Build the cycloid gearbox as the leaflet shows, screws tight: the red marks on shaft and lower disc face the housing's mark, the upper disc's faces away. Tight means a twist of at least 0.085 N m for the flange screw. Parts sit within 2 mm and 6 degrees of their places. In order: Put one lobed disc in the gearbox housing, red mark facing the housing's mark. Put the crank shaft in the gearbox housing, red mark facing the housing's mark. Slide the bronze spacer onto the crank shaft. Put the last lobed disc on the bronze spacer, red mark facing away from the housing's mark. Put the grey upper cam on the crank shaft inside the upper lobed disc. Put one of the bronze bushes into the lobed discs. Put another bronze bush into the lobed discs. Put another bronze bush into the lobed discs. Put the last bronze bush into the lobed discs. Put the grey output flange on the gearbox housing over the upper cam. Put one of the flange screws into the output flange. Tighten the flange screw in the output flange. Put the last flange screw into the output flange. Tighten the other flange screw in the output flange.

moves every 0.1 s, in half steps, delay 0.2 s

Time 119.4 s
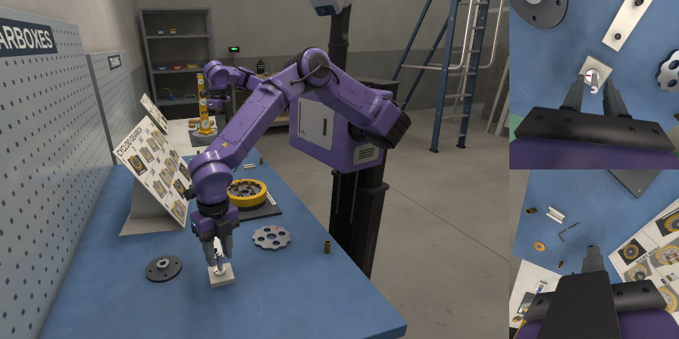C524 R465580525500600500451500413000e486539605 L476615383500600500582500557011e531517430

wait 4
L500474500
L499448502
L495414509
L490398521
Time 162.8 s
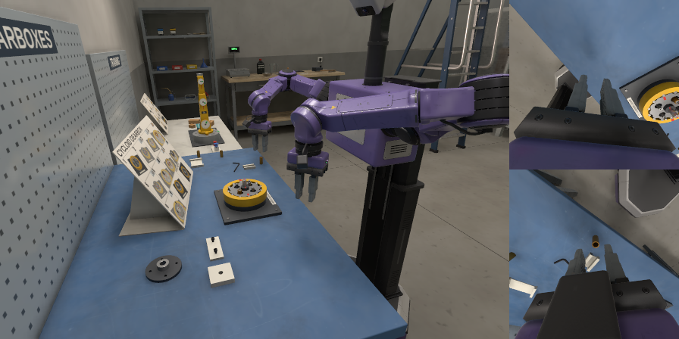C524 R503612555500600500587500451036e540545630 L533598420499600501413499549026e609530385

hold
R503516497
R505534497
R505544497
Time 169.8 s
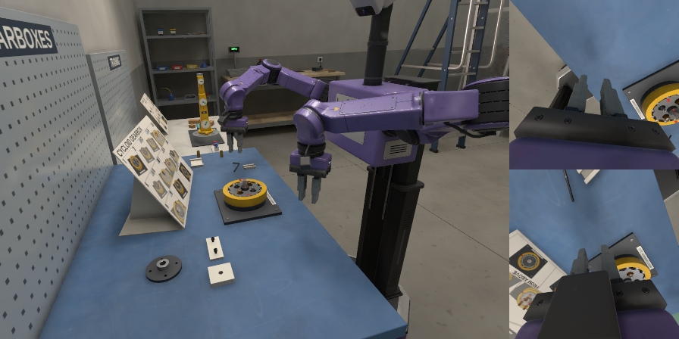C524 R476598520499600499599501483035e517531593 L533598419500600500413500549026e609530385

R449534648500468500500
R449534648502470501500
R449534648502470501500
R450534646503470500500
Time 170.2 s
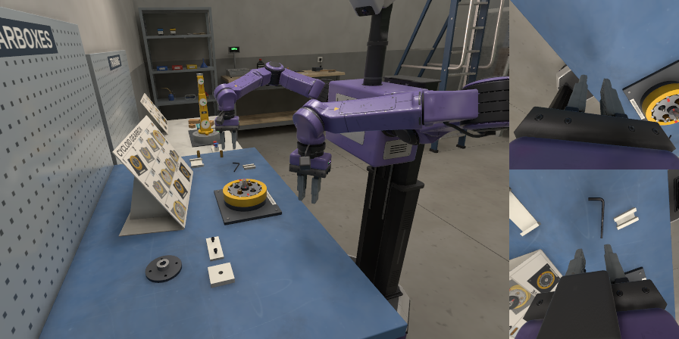C524 R467604546500600499600500502035e523535608 L533598420500600500413500549026e609530385

R452530637503470500500
R457528626503472500500
R465522601502478501500
R475516573502484501500
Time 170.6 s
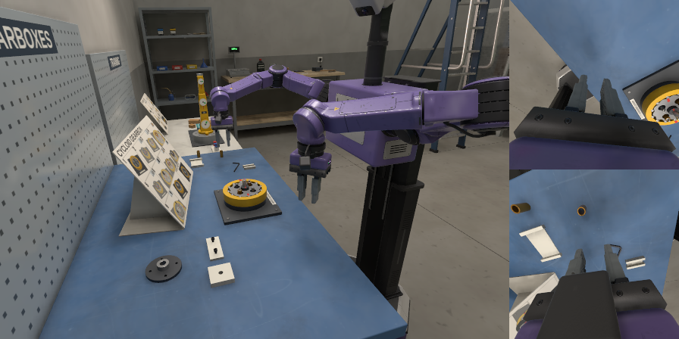C524 R459610570500600499598500520035e527539617 L533598420500600500413500549026e609530385

R485508542
hold
R499500504
R500500500500500500500
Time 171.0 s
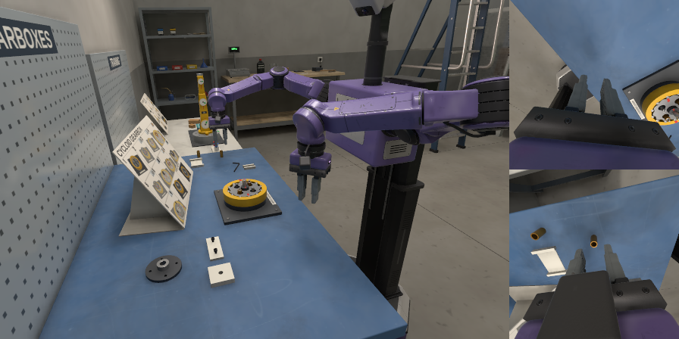C524 R455612580500600500596501527035e529541619 L533598420500600500413500549026e609530386

hold
hold
R500516497
R501534496501500498500
R500544497
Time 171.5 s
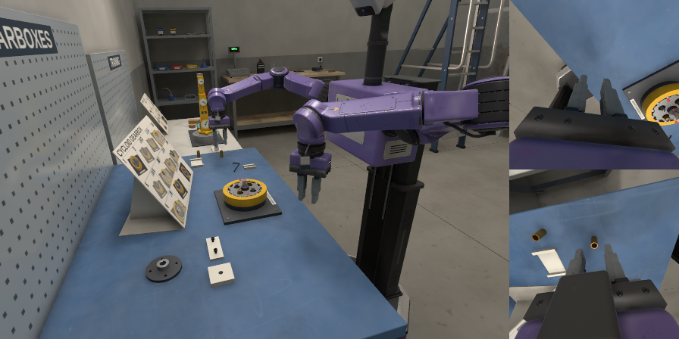C524 R455612580500600500596501527035e529541619 L533598420500600500413500549026e609530386

R501540498
R500532500
R501526498
R500516500
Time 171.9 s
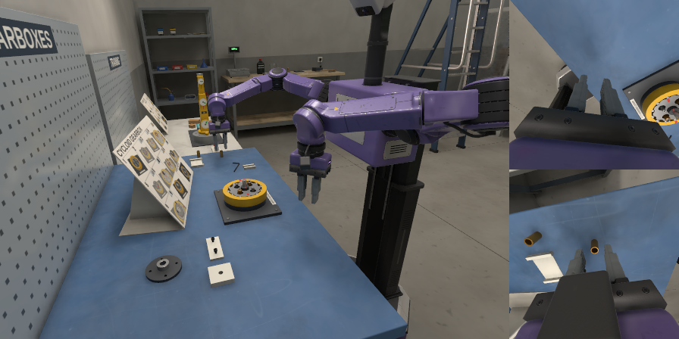C524 R455619580500600500596499527035e527543618 L533598419500600500413500549026e609530386

hold
hold
hold
R500500500500500500464
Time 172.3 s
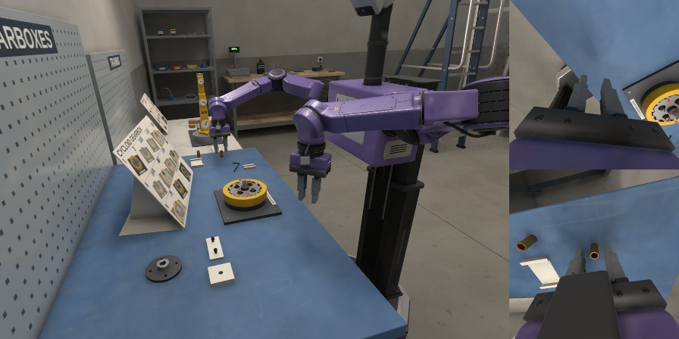C524 R455622580500600500596500527035e527544617 L533598419500600500413500549026e609530386

hold
R500500500
hold
hold
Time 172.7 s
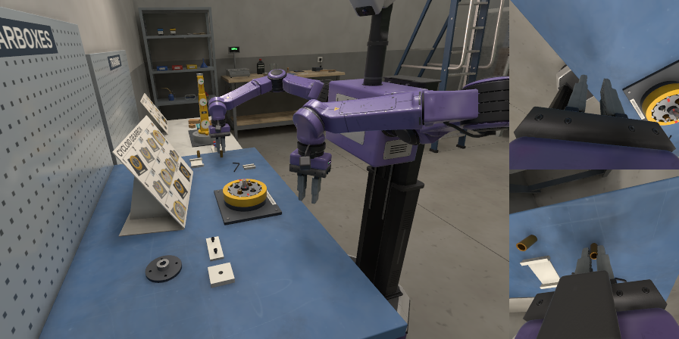C524 R455622580500600500596500527013e527544617 L533598420500600500413500549026e609530386

hold
R503474497
R504446493
R505410481e510476503
R509394471
R510392464
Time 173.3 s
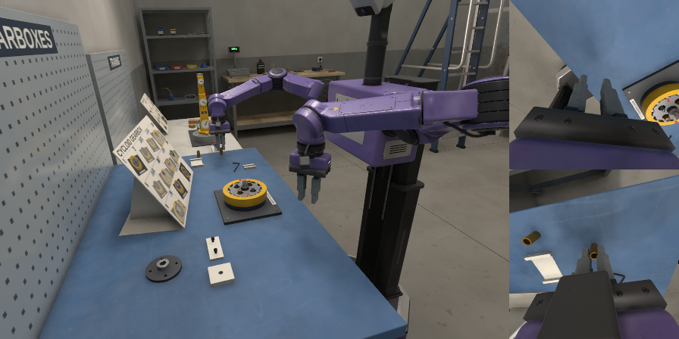C524 R456614579500600500596500527013e528541618 L533598420500600500413500549026e609530386

R510406464
R510430467
R509452471
R505474481
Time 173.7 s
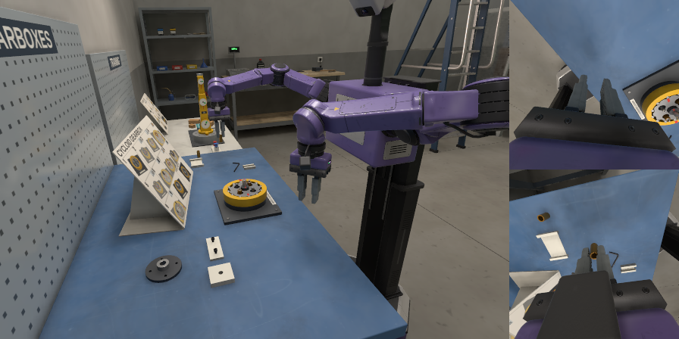C524 R457597573500600500596500527013e529536616 L533598419500600500413500549026e609530386

hold
hold
hold
B501500500
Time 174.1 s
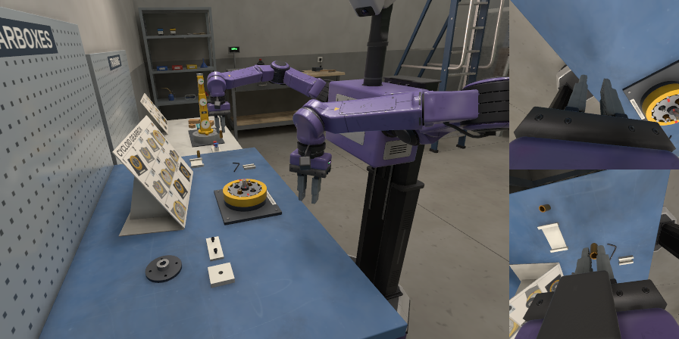C524 R458594570500600500596500527013e528534615 L533598420500600500413500549026e609530386

B508500500
B520500500
B536500500
B549500500
B558500501
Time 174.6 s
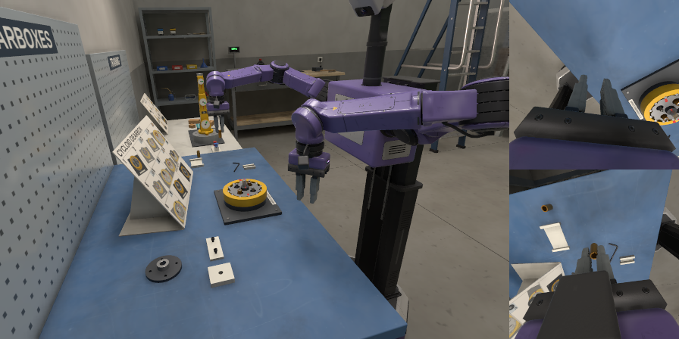C524 R454593569500600500596500527013e522534614 L530598419499600500413499549026e602530384

B563500501
B564500500
B560500500
B552500500
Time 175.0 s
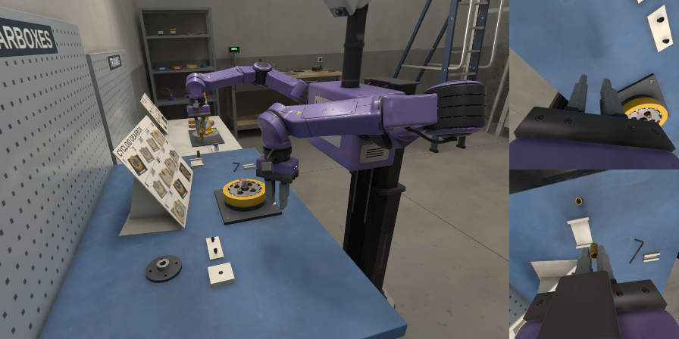C524 R430594563500600500596499527013e498534607 L506598412500600500413500549026e578530377

B540500500
B526500500
hold
hold
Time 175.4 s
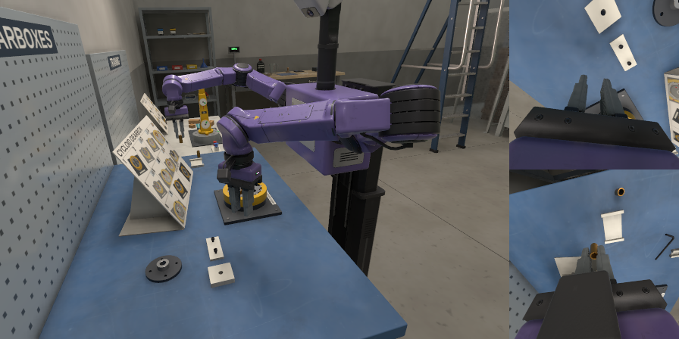C524 R411595557501600500596499527013e481534602 L486599406500600500413500549026e562530372

hold
hold
hold
hold
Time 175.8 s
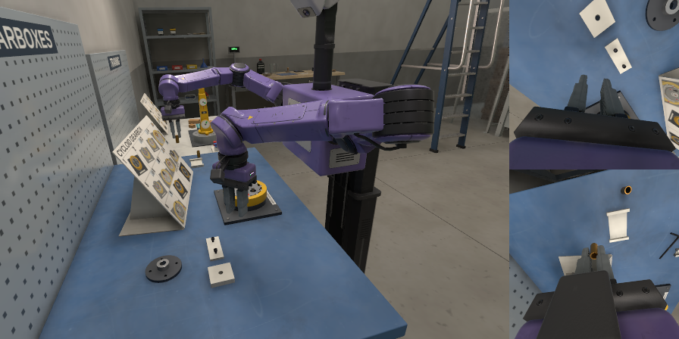C524 R411593557500600500596500527013e481534602 L486598406500600500413500549026e562530372

hold
hold
R525502474500492500500
R548506443500486500500
